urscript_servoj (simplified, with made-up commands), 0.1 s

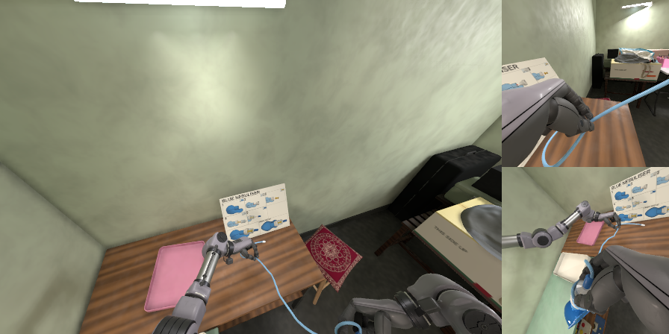R joints 4 52 126 114 -95 39, 293 -220 482, -79 50 -35, 61 63 -48, 26, tips 14 25 125, 22 65 125, 5 68 126, -12 43 56, -28 40 51. L joints 35 -5 43 57 -61 -45, 586 23 190, -19 -58 -79, -81 54 -20, 0, tips 15 -37 126, 21 -53 126, 5 -51 127, -12 -43 56, -28 -40 51. Torso joints 704. Base. Head 6 40. Camera 245 9 1028, 76 8 -64, 10 -99 0
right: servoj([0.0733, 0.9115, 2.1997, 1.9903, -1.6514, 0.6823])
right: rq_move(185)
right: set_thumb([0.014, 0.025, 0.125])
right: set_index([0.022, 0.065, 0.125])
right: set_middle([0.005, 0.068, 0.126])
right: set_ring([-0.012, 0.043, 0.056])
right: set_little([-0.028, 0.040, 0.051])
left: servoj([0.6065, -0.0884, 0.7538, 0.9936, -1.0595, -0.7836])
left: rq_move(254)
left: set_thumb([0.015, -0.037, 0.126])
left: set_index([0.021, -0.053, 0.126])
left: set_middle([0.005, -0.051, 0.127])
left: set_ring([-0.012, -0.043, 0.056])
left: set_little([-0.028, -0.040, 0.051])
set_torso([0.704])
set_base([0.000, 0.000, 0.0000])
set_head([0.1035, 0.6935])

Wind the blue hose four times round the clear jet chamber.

right: servoj([0.0098, 0.9615, 2.2290, 1.7556, -1.7119, 0.5939])
right: rq_move(224)
right: set_thumb([0.019, 0.062, 0.111])
right: set_index([0.021, 0.048, 0.119])
right: set_middle([0.005, 0.049, 0.118])
right: set_little([-0.027, 0.040, 0.051])
left: servoj([0.6046, -0.1035, 0.7310, 0.9011, -1.0813, -0.8318])
left: rq_move(255)
left: set_thumb([0.016, -0.055, 0.120])
left: set_index([0.020, -0.045, 0.123])
left: set_middle([0.005, -0.043, 0.123])
left: set_little([-0.027, -0.039, 0.051])
set_base([0.000, 0.000, 0.0003])
set_head([0.1014, 0.6940])
